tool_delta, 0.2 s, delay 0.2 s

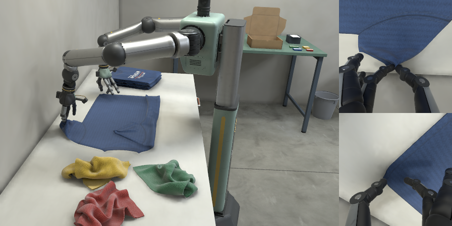R -369 782 2041, 1 100 0, 77 -1 -64, 37, tips 0 -28 145, 23 102 129, 0 27 146, -23 102 129. L -480 753 1556, -19 98 1, -5 0 -100, 0, tips 0 8 146, 23 -77 145, 0 -9 148, -23 -77 145. Base. Camera 1625, 2 41 91, 100 -5 0

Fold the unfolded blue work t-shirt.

R487498504500500509500t500500500i500501500m500500500r500500500 L500500500t500490496i500500500m500515494r500500500 B500500500
